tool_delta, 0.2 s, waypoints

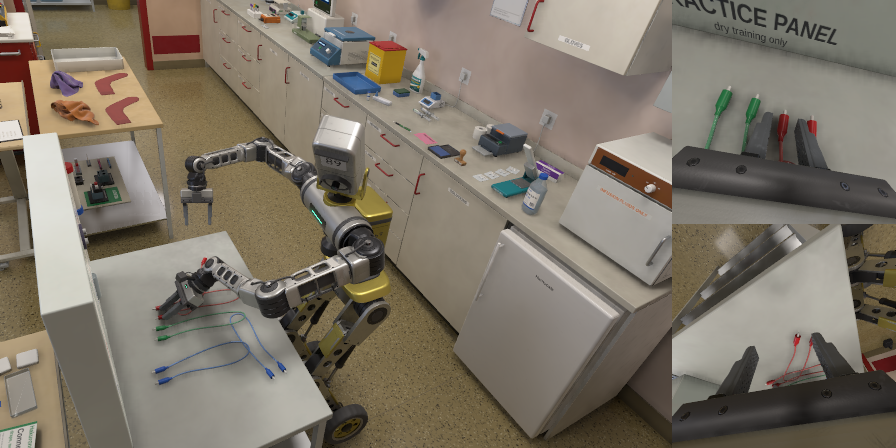R -386 1060 1390, 8 91 -40, 98 0 20, 70. L -404 1141 1019, -70 61 -37, -47 0 88, 30. Base. Camera 1168, 7 59 81, 99 -11 0

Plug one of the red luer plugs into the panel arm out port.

R500500500 L494500509500500500500 B500500500
